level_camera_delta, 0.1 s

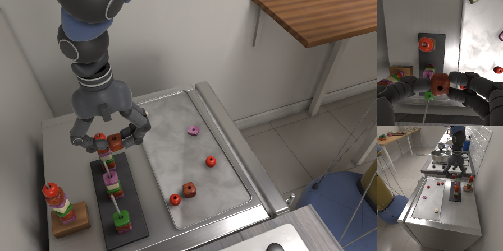R -167 521 418, 0 100 -1, 94 0 34, 27, tips 0 -26 158, 15 23 160, -15 23 159. Camera 1548, -1 74 67, 100 1 0

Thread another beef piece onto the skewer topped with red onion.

R485473471501503500485t500503499i500497499m500498499
